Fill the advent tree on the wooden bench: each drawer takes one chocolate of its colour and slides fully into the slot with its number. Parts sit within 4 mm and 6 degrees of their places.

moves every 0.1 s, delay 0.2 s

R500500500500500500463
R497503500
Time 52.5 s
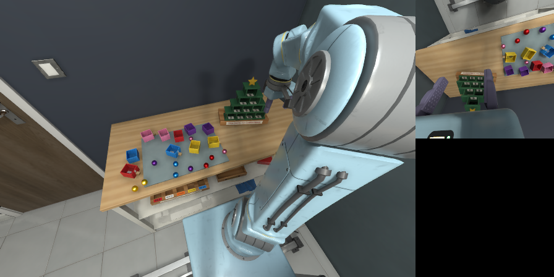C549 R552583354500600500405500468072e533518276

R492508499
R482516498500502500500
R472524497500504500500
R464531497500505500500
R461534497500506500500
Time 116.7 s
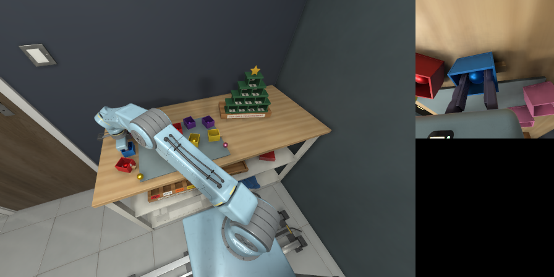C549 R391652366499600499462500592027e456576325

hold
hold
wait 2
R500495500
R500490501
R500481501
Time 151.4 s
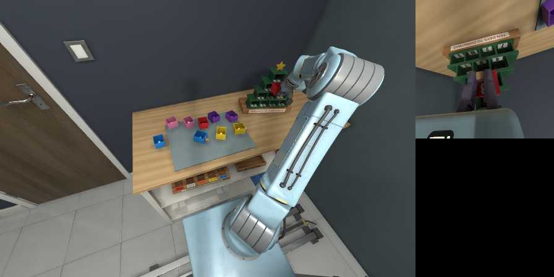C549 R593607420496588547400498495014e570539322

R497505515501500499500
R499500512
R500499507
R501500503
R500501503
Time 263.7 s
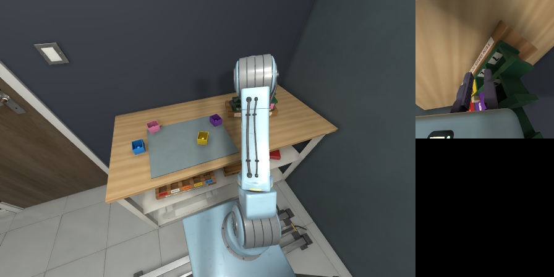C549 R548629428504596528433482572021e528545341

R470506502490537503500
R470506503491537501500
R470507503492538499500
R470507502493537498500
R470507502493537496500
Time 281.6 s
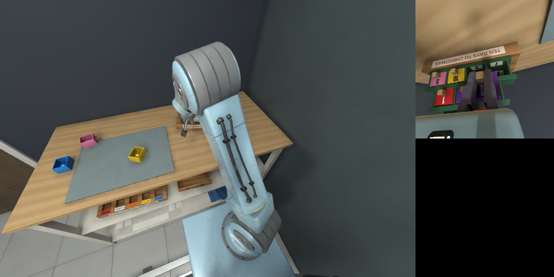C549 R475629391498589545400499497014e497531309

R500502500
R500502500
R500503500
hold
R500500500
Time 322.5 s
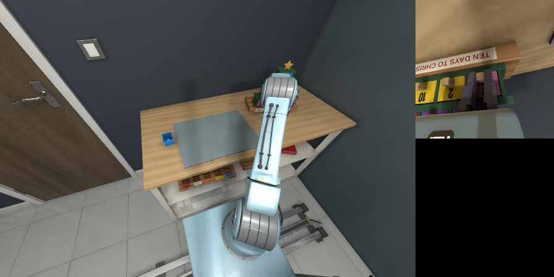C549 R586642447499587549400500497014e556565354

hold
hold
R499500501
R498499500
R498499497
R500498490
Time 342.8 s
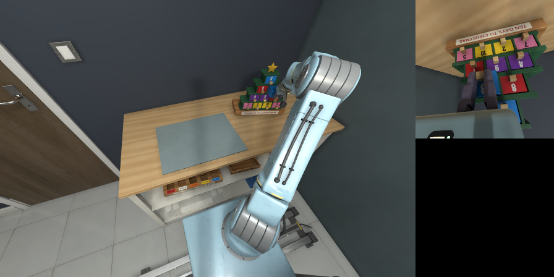C549 R593613426498587549400500496014e566542329

R499500520
R500500520
R499500519501500500500
R500500515
R500500511
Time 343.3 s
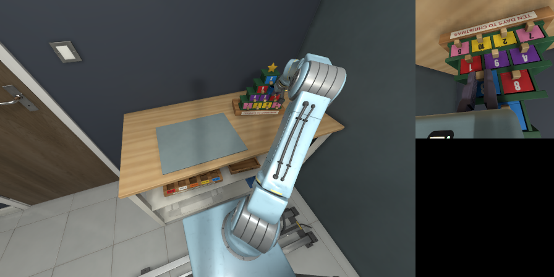C549 R592613434498587549400500495014e566548336

R500499507
R500500504
R500500502
hold
hold
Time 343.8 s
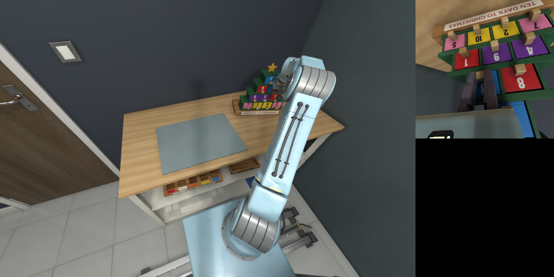C549 R592613440498587549400500495014e566552340

hold
R500500501500500500510
R500500501500500500507
hold
hold
R499500499
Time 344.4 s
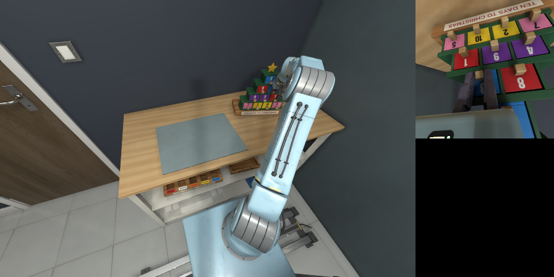C549 R592613440498587549400500495018e566552340

hold
R499499498
R499499495
R500498486
R501498476
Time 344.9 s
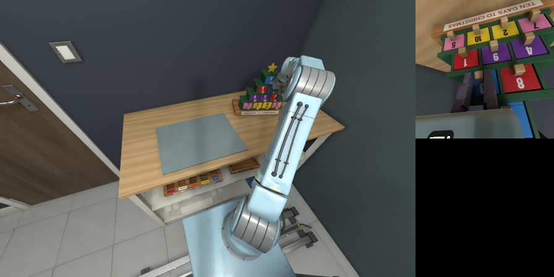C549 R592613440498587549400500495021e566552340

R500495466500500500529
R496491458
R495489461
R496492473500500500500
R497496485
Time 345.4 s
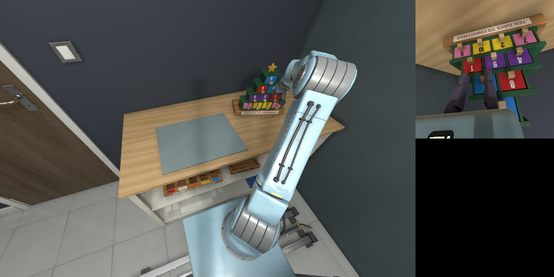C549 R591611425498587549400500496034e565541328

hold
hold
hold
R500500500
hold
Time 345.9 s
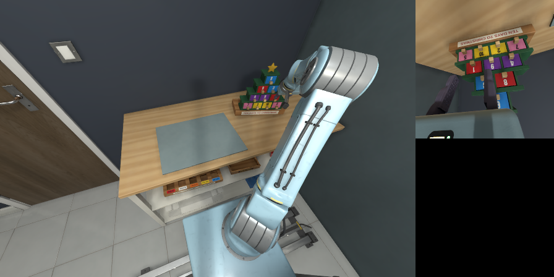C549 R590608417498587549400500496050e563536321

hold
hold
hold
hold
hold
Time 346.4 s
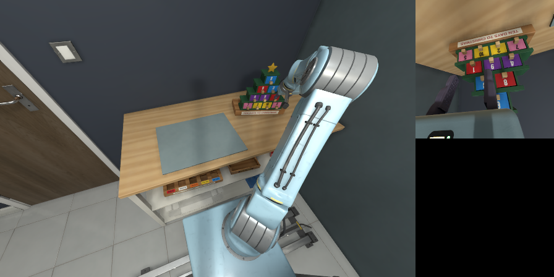C549 R590608417498587549400500496050e563536321

hold
hold
hold
hold
hold
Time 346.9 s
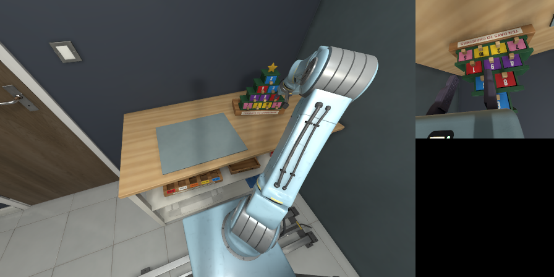C549 R590608417498587549400500496050e563536321

done
